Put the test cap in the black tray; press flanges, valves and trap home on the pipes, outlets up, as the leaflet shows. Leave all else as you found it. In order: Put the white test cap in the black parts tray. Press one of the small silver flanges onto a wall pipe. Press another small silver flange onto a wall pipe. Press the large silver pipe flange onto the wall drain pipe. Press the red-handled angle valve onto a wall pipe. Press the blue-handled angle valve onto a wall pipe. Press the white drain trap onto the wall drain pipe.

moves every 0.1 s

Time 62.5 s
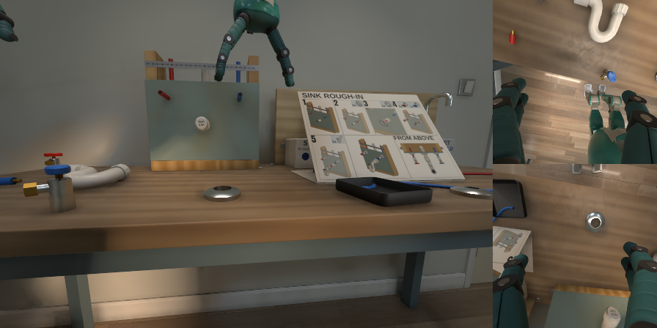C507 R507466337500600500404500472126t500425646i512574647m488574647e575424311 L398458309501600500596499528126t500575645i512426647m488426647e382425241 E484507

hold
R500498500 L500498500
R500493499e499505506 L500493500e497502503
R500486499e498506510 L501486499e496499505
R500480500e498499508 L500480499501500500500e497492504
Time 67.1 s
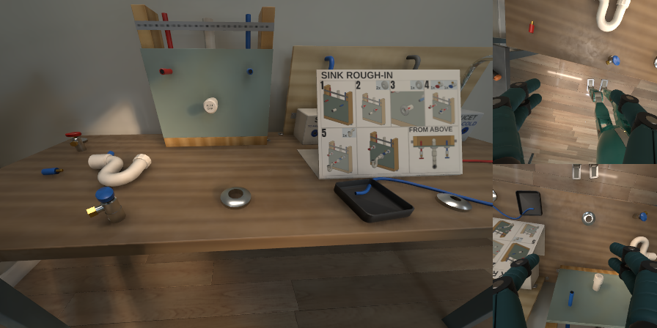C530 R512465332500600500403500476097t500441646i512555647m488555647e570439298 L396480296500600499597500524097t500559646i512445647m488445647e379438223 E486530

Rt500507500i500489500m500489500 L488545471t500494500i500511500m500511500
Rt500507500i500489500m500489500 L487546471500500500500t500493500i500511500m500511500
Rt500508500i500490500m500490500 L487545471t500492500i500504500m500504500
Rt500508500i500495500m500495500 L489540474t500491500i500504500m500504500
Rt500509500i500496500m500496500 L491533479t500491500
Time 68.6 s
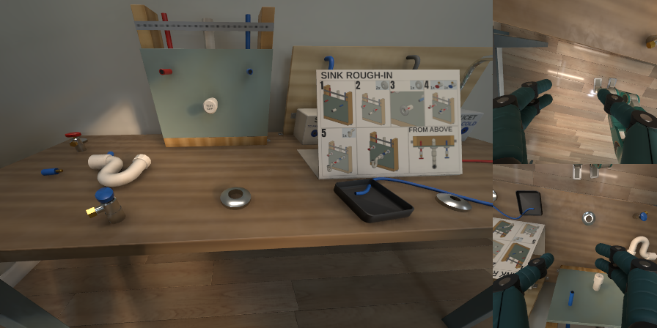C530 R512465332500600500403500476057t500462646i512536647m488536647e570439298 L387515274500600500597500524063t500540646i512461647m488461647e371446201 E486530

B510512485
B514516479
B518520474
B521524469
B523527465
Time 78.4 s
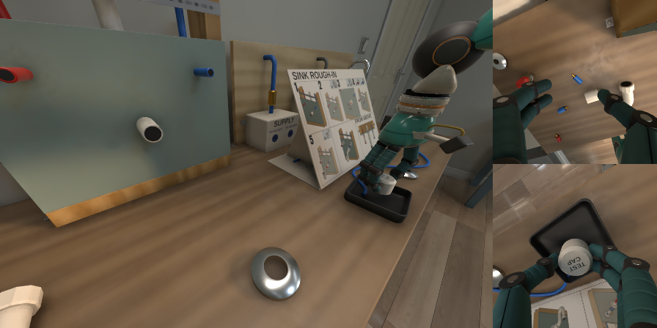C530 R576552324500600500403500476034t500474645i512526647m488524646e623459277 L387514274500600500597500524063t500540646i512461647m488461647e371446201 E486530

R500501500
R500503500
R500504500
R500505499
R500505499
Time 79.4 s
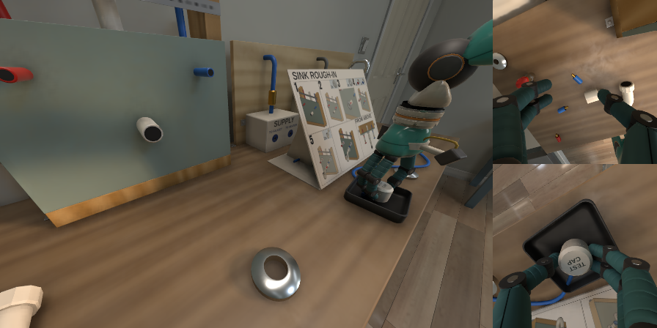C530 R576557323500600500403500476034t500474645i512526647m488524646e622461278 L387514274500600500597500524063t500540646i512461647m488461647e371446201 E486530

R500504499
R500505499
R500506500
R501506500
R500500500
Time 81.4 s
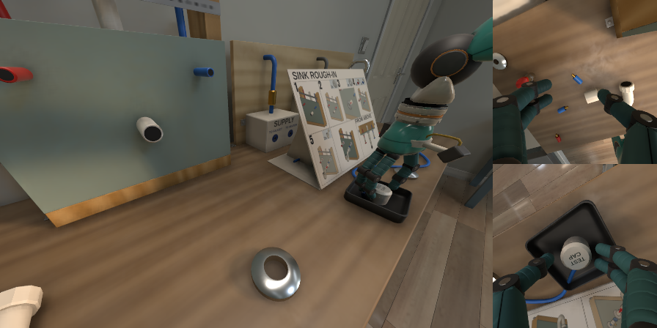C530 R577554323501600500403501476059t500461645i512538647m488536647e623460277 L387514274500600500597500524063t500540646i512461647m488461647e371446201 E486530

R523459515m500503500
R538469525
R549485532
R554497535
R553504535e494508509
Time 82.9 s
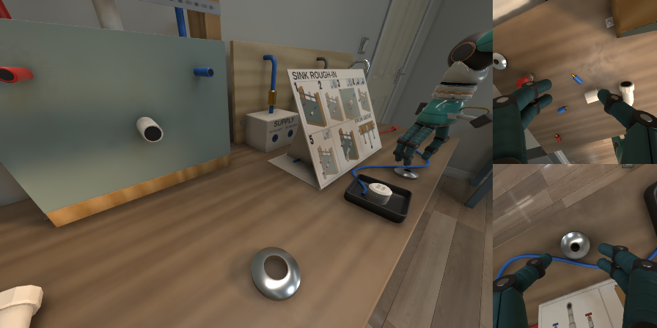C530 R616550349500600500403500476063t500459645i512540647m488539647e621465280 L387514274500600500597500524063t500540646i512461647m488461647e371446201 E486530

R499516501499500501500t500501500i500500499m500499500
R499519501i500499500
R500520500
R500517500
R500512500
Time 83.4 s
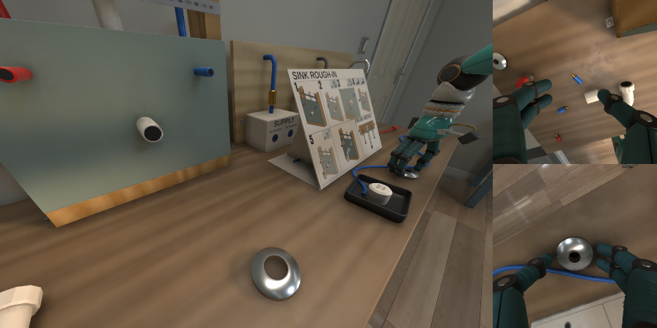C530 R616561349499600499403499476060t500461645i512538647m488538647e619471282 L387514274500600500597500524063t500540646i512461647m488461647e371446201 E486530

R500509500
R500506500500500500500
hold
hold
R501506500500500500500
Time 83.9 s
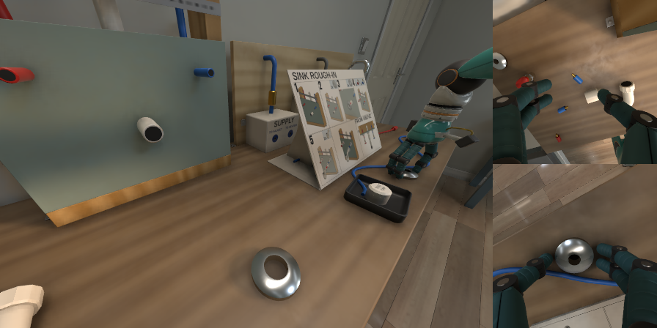C530 R616562350498600499403498476060t500461645i512538646m488538646e618472282 L387515274500600500597500524063t500540646i512461647m488461647e371446202 E486530

Ri500501500
hold
hold
R500504500t500500501m500501501
R500502500
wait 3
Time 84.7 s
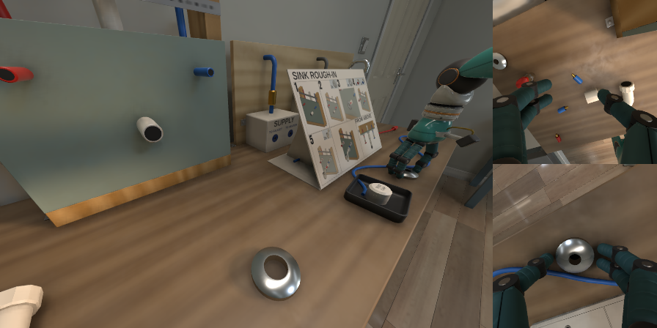C530 R616561349499600500403499476060t500461646i512539646m488538647e619472282 L387514274500600500597500524063t500540646i512461647m488461647e371446201 E486530

R500501500t500504500i500496500m500496500 L489506498500492500500
R500499500t500505500i500495500m500495500 L475512495500483500500
Ri500495500 L460518491500474500500
Rt500505500i500495500m500495500 L449521487500467500500
Rt500506500i500495500m500494500 L444523486500463500500
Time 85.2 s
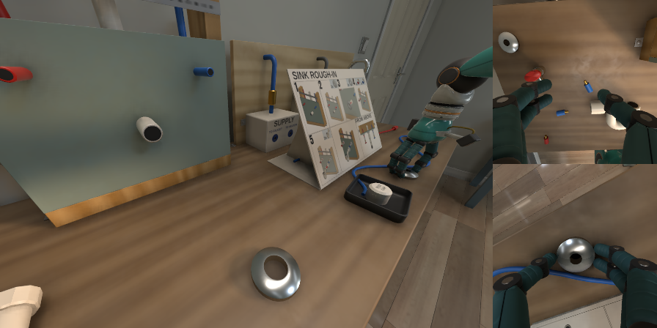C530 R616561349499600500403499476050t500466646i512534646m488533647e619471282 L371521270501600500582500558063t500540646i512461647m488461647e370448197 E486530

Ri500495500 L443522486500463500500
R500500500t500503499i500499500m500498499 L443522486500463500500
R500499500t500507498i500496499m500495499 L444523487500463501500
R498492500t500512497i500492499m500491498 L446526487500464501500
R495483498502500502500t500513497i500491498m500490498 L449529488500465501500e499514516
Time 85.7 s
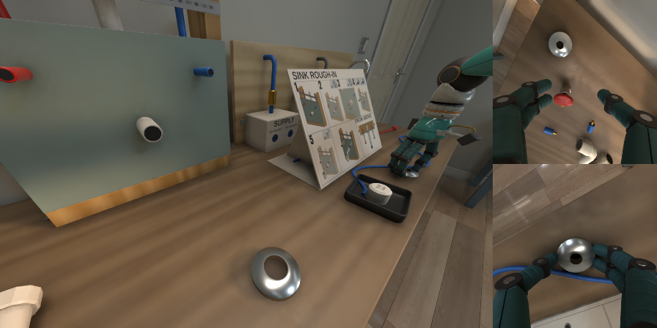C530 R616560349499600499403499476047t500468646i512532647m488532647e619470281 L343533264501600500531500595063t500540646i512461647m488461647e369453198 E486530

R482471494508500506500t500513497i500490498m500489498 L458531490500468501500
R467462490513500510500e526466470 L470529494500473501500
R455463488515500512500 L482527495500479501500
R447470487516501513500t500513497 L490523497500485501500
R443476488516500513500 L496514499500492501500
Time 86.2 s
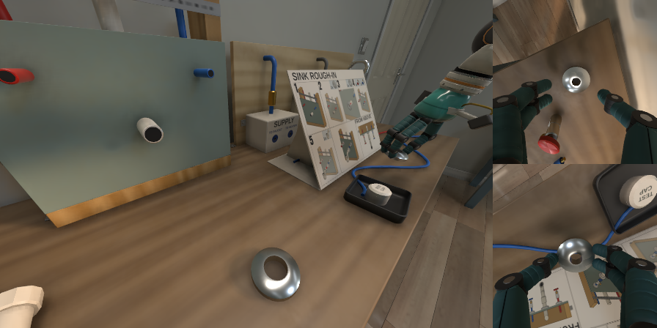C530 R596542345482596523404488475046t500469646i512531646m488532647e630457267 L325550260501600500478500598063t500540646i512461647m488461647e369463207 E486530

R442477489516500513500
R442478490516500513500 L500500500
R442480489516500513500
R442479489515500513500
R443479489515500513500
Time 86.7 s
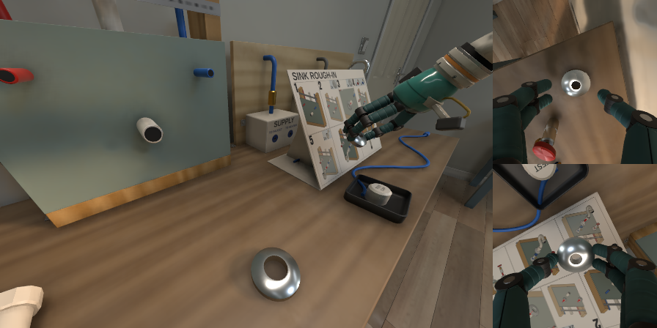C530 R564530340462578549408474470046t500469646i512531646m488532647e633453261 L325551259500600500476500597063t500540646i512461647m488461647e369463207 E486530

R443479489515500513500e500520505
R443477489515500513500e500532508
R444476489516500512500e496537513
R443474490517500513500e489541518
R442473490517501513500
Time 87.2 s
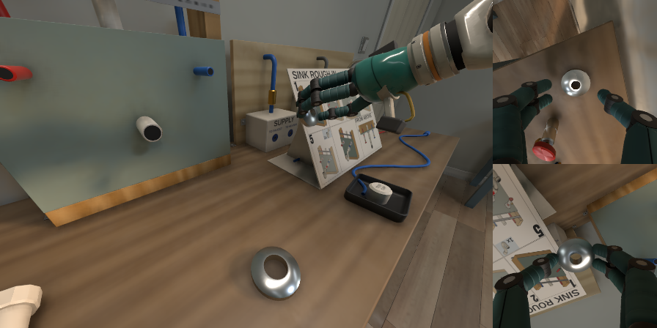C530 R536518334448554566415465461046t500469646i512531646m488532647e631469267 L325550260500600500476500597063t500540646i512461647m488461647e369463207 E486530

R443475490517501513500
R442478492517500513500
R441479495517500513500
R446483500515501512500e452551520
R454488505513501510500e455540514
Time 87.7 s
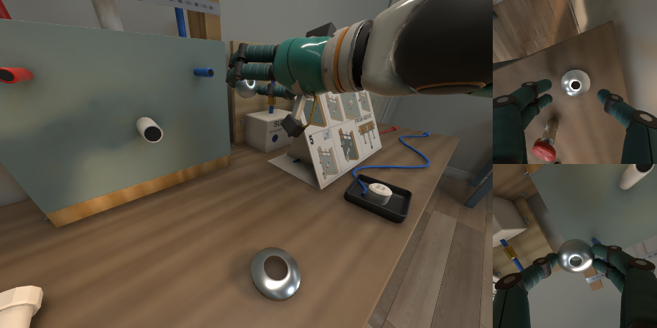C530 R501503331440515578424458450043t500470645i512527646m488533647e611499280 L325551259500600500476500597063t500540646i512461647m488461647e369463207 E486530

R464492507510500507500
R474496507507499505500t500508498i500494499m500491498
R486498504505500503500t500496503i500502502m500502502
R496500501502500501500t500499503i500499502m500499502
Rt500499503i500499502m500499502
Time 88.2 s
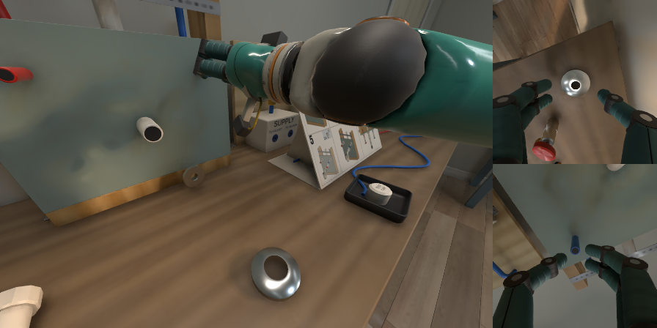C530 R489501334439500579428458445026t500480645i512523646m488522646e599509282 L325551260500600500476500597063t500540646i512461647m488461647e369463207 E486530

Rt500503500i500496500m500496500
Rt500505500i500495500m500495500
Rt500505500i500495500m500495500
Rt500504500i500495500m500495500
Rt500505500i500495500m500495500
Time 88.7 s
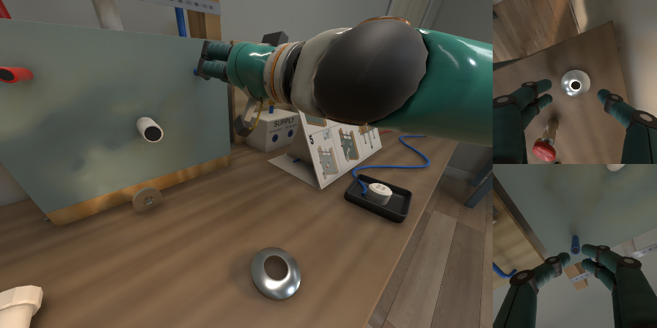C530 R489501334439500579428458445013t500485645i512516647m488516647e599509282 L325551259500600500476500597063t500540646i512461647m488461647e369463207 E486530

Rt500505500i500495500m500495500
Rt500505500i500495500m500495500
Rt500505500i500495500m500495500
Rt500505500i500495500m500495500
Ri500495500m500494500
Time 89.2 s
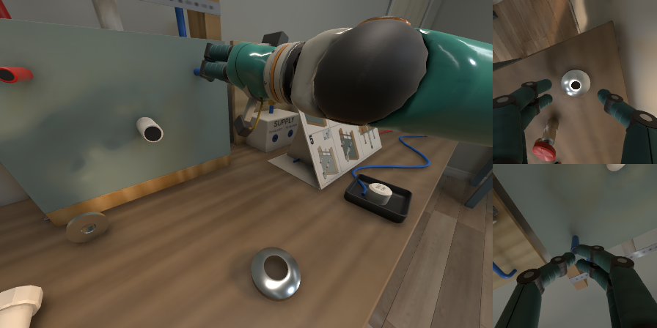C530 R489501334439500579428458445001t500492645i512510647m488509647e599509282 L325551259500600500476500597063t500540646i512461647m488461647e369463207 E486530

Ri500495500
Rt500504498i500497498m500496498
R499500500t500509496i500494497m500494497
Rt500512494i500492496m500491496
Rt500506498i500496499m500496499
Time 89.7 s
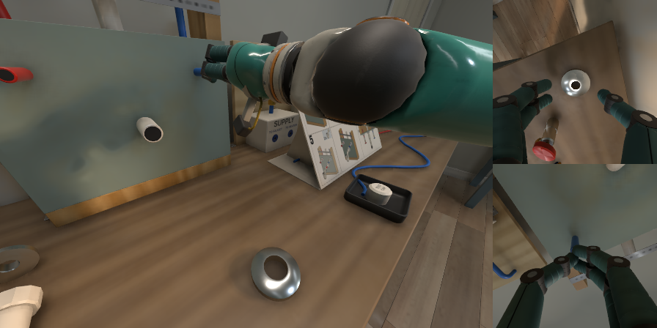C530 R489500334439500579428458445000t500497644i512505646m488504646e599509282 L325551259500600500476500597063t500540646i512461647m488461647e369463207 E486530

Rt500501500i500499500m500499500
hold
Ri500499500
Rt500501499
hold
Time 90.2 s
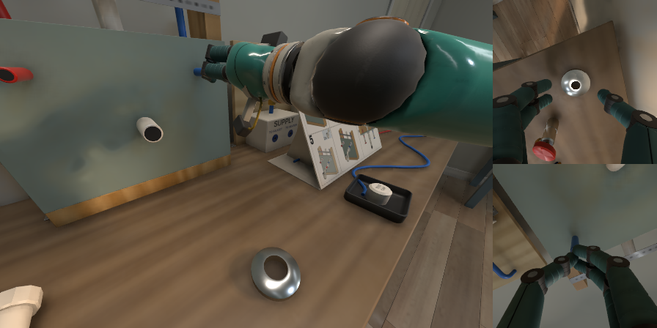C530 R489501334439500579428458445000t500496645i512505646m488505647e599509282 L325551259500600500476500597063t500540646i512461647m488461647e369463207 E486530

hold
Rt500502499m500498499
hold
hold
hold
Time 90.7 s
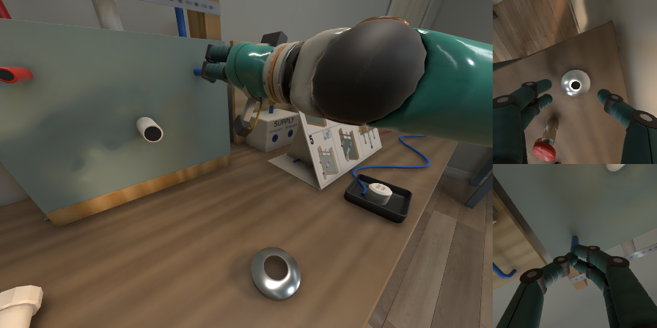C530 R489501334439500579428458445000t500496645i512505646m488505646e599509282 L325551259500600500476500597063t500540646i512461647m488461647e369463207 E486530

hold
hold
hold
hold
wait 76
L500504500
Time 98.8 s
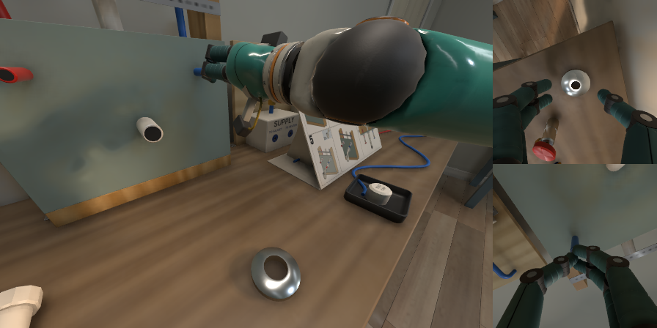C530 R489501334439500579428458445000t500496645i512505646m488505646e599509282 L325551259500600500476500597063t500540646i512461647m488461647e369463207 E486530

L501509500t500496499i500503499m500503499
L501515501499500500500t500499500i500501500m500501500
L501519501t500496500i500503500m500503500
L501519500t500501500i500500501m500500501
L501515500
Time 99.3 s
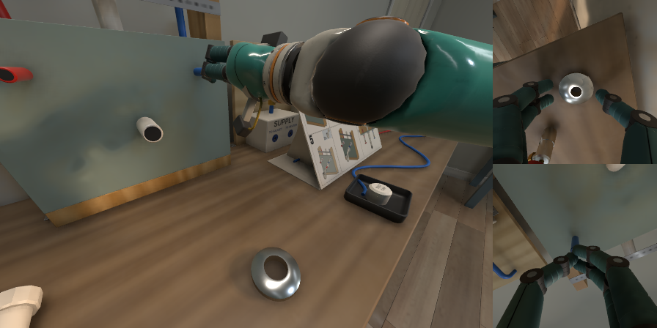C530 R489501334439500579428458445000t500496645i512505646m488505646e599509282 L325558260500600499476501597058t500538646i512463647m488463647e370468209 E486530

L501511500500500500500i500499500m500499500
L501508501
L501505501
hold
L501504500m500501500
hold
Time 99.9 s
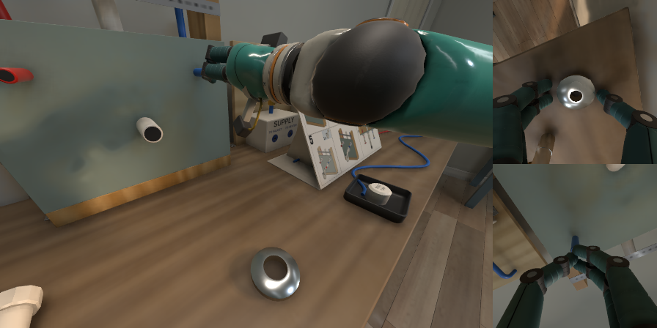C530 R489501334439500579428458445000t500496645i512505646m488505646e599509282 L325561260500600499476501597061t500539645i512462647m488461646e370470211 E486530

hold
hold
Li500501500
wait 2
R508504499496500497500t500501500i500500499m500500499 L501501500t500495500i500505500m500505500
R517509497490500493500t500487502i500513502m500513502 L501499500
R526514496484500488500t500466502i500532502m500531502 Li500505500m500505500
R533519497480500484500t500462501i500535501m500536501 L500499500t500495500i500505500m500505500
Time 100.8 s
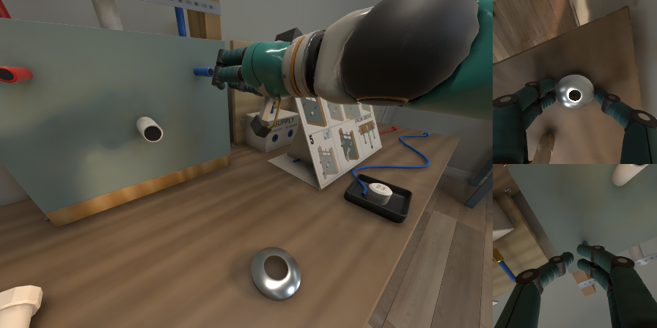C530 R496505332440517578424459450016t500483647i512517648m488516648e606501283 L325561260500600499476501597052t500535645i512466647m488466646e370469210 E486530

R535523497479500483500t500467499i500531499m500531499 Lt500495500i500505500m500505500
R535525497478500483500t500481498i500519498m500520498 Lt500495500i500505500m500505500
R536525497477501483500 Lt500498500i500502500m500501500
R537524495477501483500i500505499 L500499500t500493499i500505499m500504499
R539522492477500483500 L500493500t500489497i500508498m500508498
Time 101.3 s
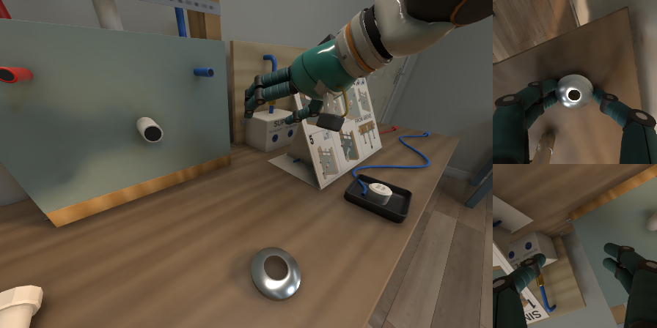C530 R516519330453563562411468466081t500450646i512548647m488548647e617478282 L325561260500600499476501597048t500533646i512468647m488468647e370469210 E486530

R541518489478500483500 L500485500t500487497i500509498m500509498
R542515487478500483500 L500475500t500487497i500510498m500510498
R543513485477500483500 L500468499
R544511485477501484500 L500471500499500499500
R543510485478501484500 L500479500
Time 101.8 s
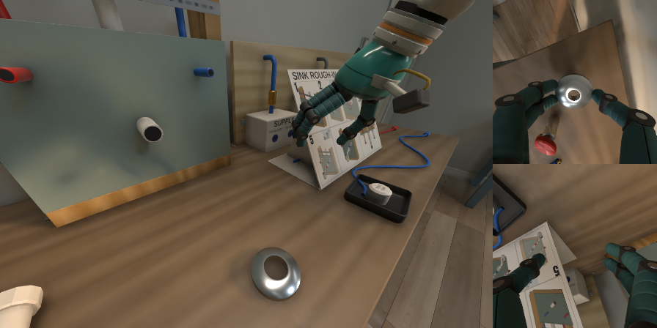C530 R538527323476591533405484475082t500450646i512549646m488548647e622465278 L325549260500600499476501597046t500532645i512469647m488468646e369462207 E486530

R537509487480500485500 L500489500
R530508490483500487500
R523508493487500490500e495498505
R516507496491500493500e496498504
R508504498495500496500
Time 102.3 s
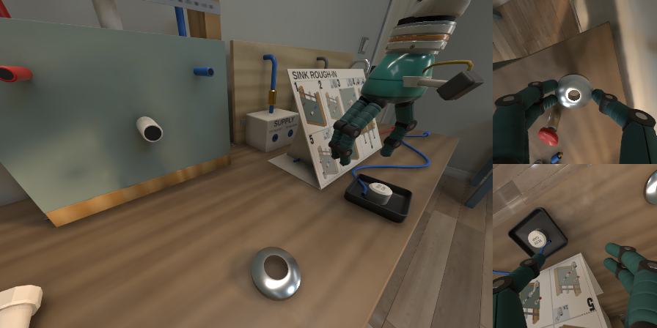C530 R556532316499600502402499478082t500450646i512549646m488548647e621462279 L326545260501600498476502597046t500532645i512469647m488468646e369461206 E486530

hold
R500501500
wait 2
R500500500
B498502501
B494506506
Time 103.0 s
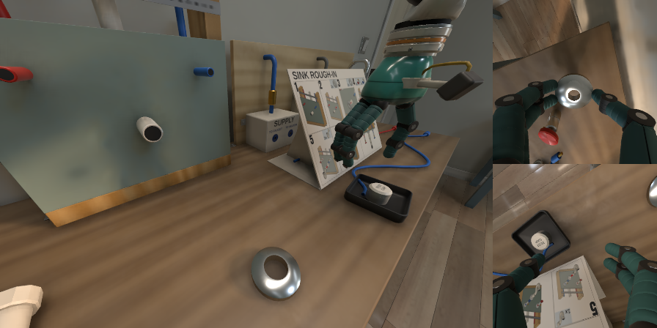C530 R556532316500600500402500478082t500450646i512549646m488548647e621463279 L325545260501600498476502597046t500532645i512469647m488468646e369461206 E486530

B487512513
B479519519
B473525524
L498500498501500500500 B469529528
L499500499 B466531531
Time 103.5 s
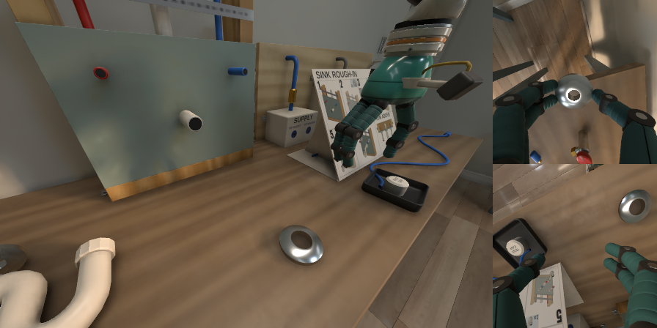C530 R556532316500600500402500478082t500450646i512549646m488548647e618463279 L325545260501600498476502597046t500532645i512469647m488468646e368461202 E486530

B464532532
B464533532
B465531531
B468528529
B473525525
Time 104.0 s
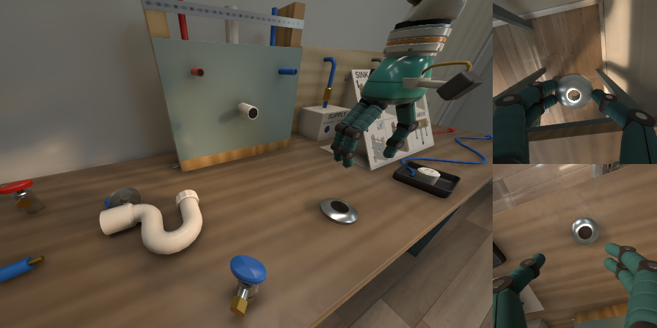C530 R557532316500600500402500478082t500450646i512549646m488548647e619463279 L325545260501600499476501597046t500532645i512469647m488468646e368461203 E486530

B479520520
B485514514
B492507507
hold
hold
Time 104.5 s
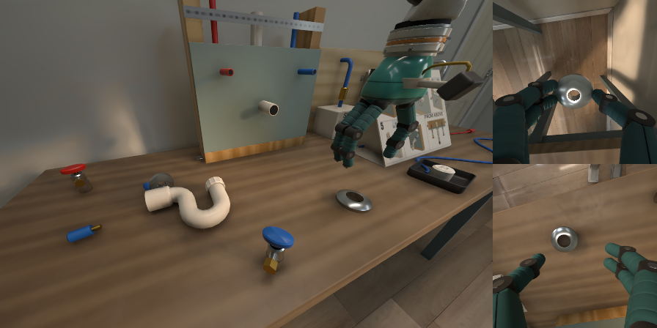C530 R557532316500600500402500478082t500450646i512549646m488548647e621463280 L325545260501600499476501597046t500532645i512469647m488468646e369461206 E486530

hold
hold
hold
hold
hold
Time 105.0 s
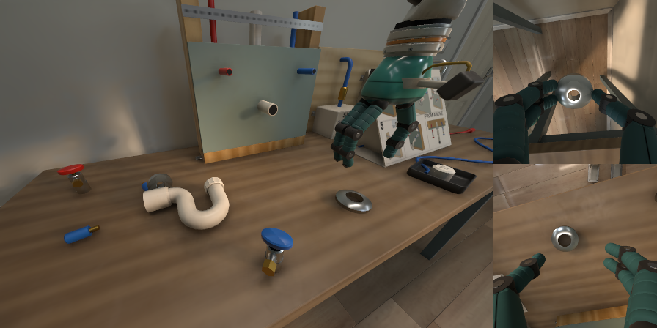C530 R556532316500600500402500478082t500450646i512549646m488548647e621463280 L325545260501600499476501597046t500532645i512469647m488468646e369461206 E486530

hold
hold
L511497506503500501500
L525494513506500503500
L539491520509500504500
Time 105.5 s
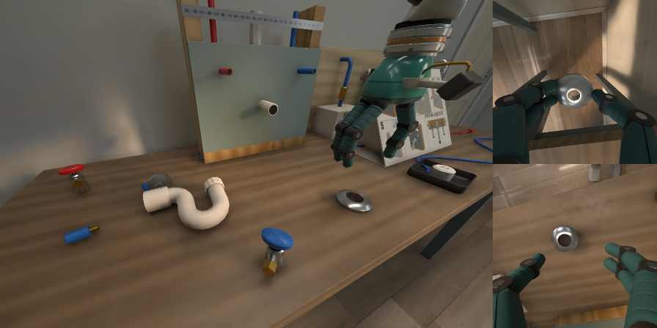C530 R556532316500600500402500478082t500450646i512549646m488548647e621463280 L333543264497600505476495597046t500532645i512469647m488468646e369458202 E486530

L550490525512500505500
L554489528514500506500
L555490529514500505500
L556491530513500505500
L555491529513500505500
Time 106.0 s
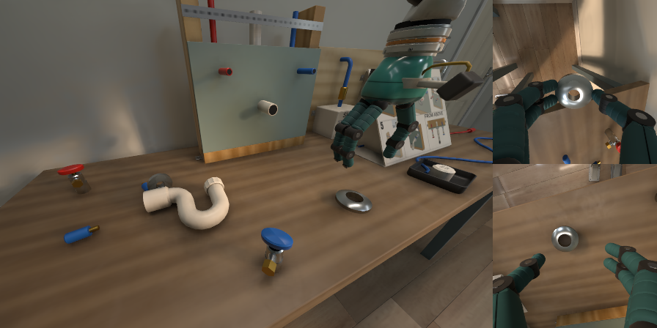C530 R556532316500600500402500478082t500450646i512549646m488548647e621463280 L362537279486595528478469593046t500532645i512469647m488468646e369451194 E486530

L555491529514501505500
L555491529514500505500e500503515
L555491528513500505500e501506524
L555490529513500505500e501509528
L554489528514500505500e503513533
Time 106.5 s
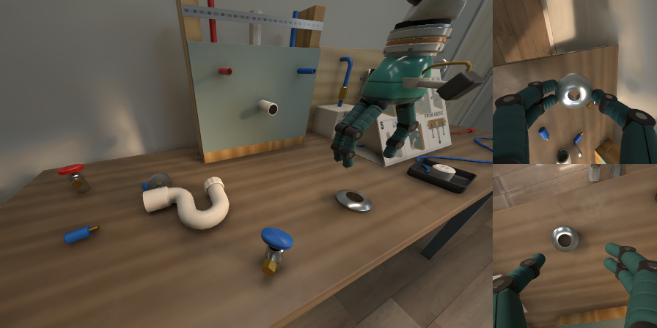C530 R556532316500600500402500478082t500450646i512549646m488548647e621463280 L389533294478585549483447583046t500532645i512469647m488468646e370454204 E486530

L554488527514500505500e507516540
L555488527513500505500
L555486527513500506500
L555486525513500506500e521521553
L555485524514500505500e527519554
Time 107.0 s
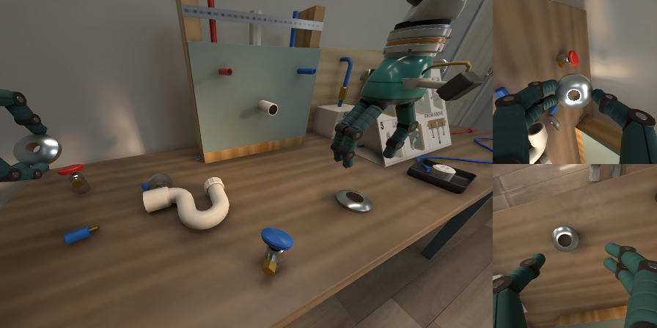C530 R556532316500600500402500478082t500450646i512549646m488548647e621463280 L418525309470567568490427568046t500532645i512469647m488468646e377464229 E486530

L556484523514500505500e534518554
L556483522513500506500e540517553
L555483521513500506500e546514549
L555484521513500506500e553499548
L556483522513500505500e562479546
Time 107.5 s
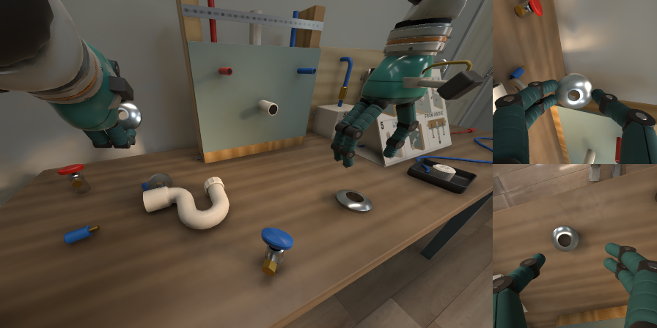C530 R556532316500600500402500478082t500450646i512549646m488548647e621463280 L452514322464542583499411545046t500532645i512469647m488468646e399470257 E486530

L556483522512500506500e569468541
L555483522512500506500e574465533
L554483524513500505500e578467524
L553484527513500505500e580471514
L550484529512500506500e579477505
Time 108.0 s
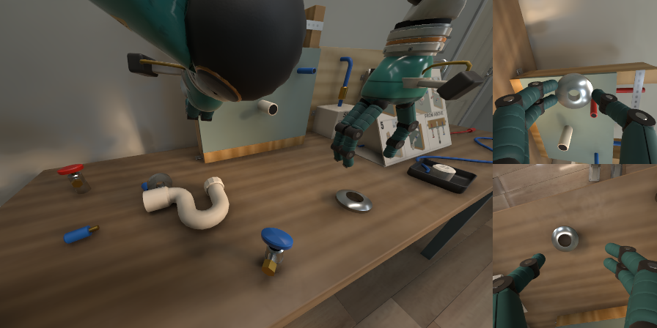C530 R556532316500600500402500478082t500450646i512549646m488548647e621463280 L481505336460516590509403522046t500532645i512469647m488468646e440453273 E486530

L542487531511500505500e570484498
L531491530509501504500e557492494
L521493525507501503500e541498493
L514494518505501502500e525504496
L507499509
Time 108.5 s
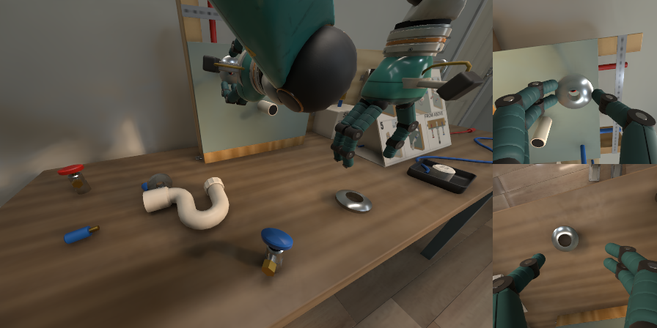C530 R556532316500600500402500478082t500450646i512549646m488548647e621463280 L495500350460500591516401507046t500532645i512469647m488468646e468450271 E486530

L502501503
hold
hold
L498501505499499500500t500485496i500512497m500512498
L497502510499498500500t500483495i500513497m500513497
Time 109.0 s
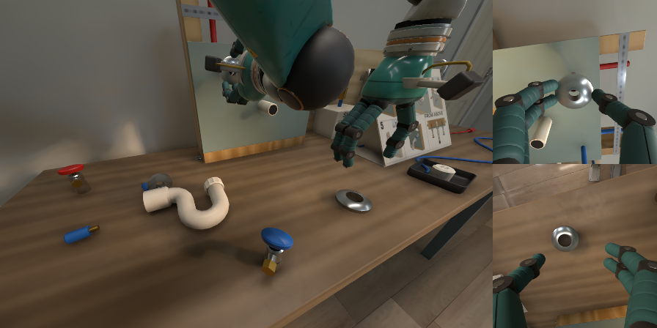C530 R556532316500600500402500478082t500450646i512549646m488548647e621463280 L494500351459501591515401508046t500532645i512469646m488469646e469450271 E486530

L496502510m500514497
L497501508i500513497
L497500507
L497500506
L498500504
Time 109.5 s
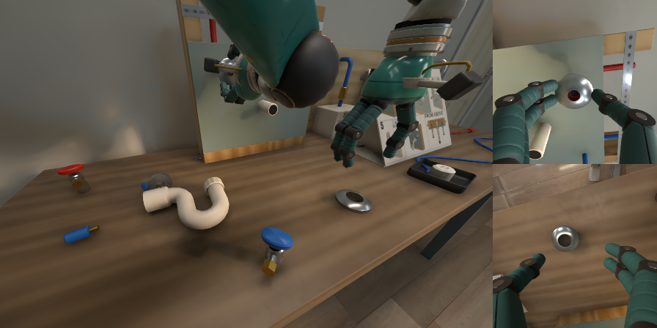C530 R556532316500600500402500478082t500450646i512549646m488548647e621463280 L493501355458501591515402508046t500531645i512469646m488469646e468452271 E486530

hold
hold
hold
L495500511500499500500t500478494i500517496m500518496
L490500523t500477493i500518496
L488501527m500519496
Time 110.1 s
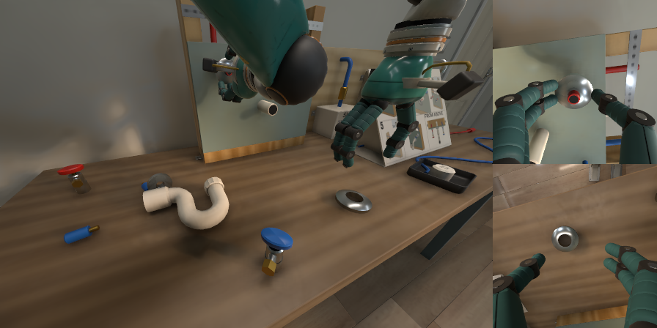C530 R556532316500600500402500478082t500450646i512549646m488548647e621463280 L491500361457501590515401508045t500531645i512469646m488469646e468455272 E486530

L488501525
L491500518
L494500512
L495500509
L495500510
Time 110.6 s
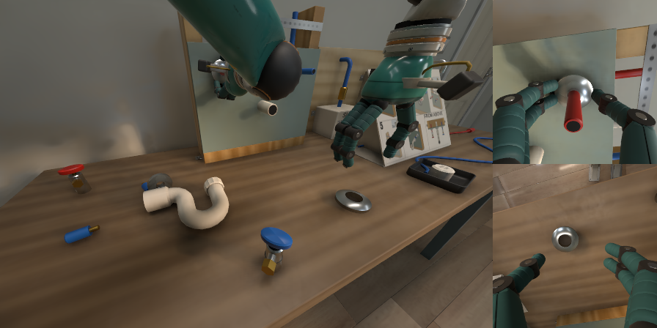C530 R556532316500600500402500478082t500450646i512549646m488548647e621463280 L487501369458501591515401508045t500531645i512470646m488469646e467459273 E486530

L495500510
L495500509500500500500
hold
hold
L496500506t500482495i500514497m500514497
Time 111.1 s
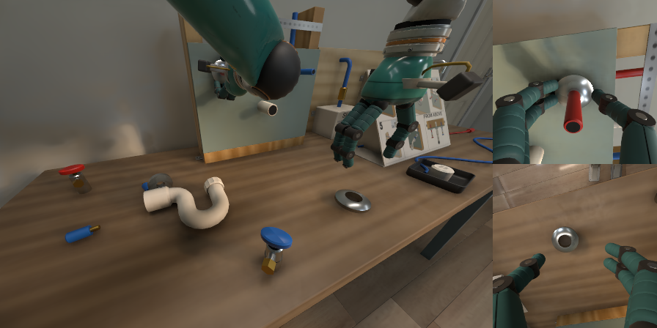C530 R556532316500600500402500478082t500450646i512549646m488548647e621463280 L487501369458502591515402509045t500531645i512470646m488469646e467459273 E486530

L498500502t500494499i500505499m500505499
Lt500501500i500499500m500499500
L498500502t500502500i500498500m500498500
Lt500503500i500497500m500497500
L499500499t500504500i500496500m500496500
